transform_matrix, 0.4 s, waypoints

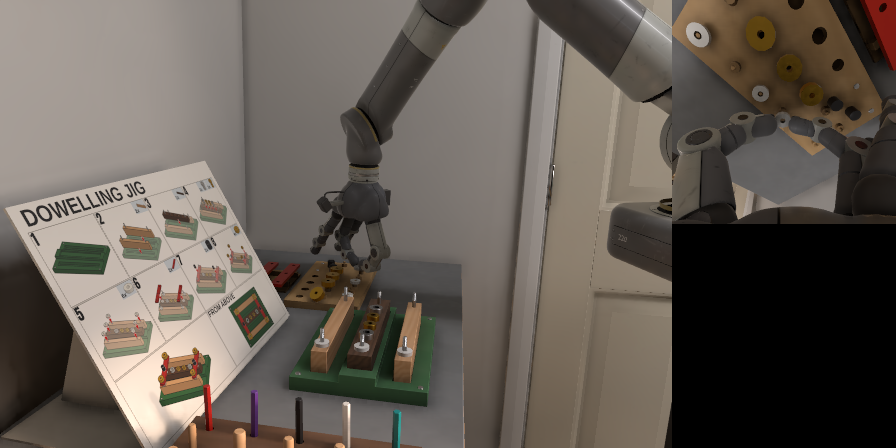R 477 -384 902, 2 -5 -100, 37 -93 5, 12, tips 0 -20 158, 30 117 163, 0 16 160, -30 116 164. Base. Camera 743 673 1243, -20 -95 -23, -98 20 2
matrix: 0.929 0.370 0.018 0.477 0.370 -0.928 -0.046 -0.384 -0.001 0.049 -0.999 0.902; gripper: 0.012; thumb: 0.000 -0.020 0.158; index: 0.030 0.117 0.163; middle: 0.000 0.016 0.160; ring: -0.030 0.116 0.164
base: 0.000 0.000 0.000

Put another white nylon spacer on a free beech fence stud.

matrix: 0.929 0.369 0.019 0.485 0.370 -0.928 -0.055 -0.358 -0.003 0.058 -0.998 0.950; gripper: 0.000; thumb: 0.000 -0.019 0.157; index: 0.030 0.113 0.166; middle: 0.000 0.013 0.159; ring: -0.030 0.118 0.163
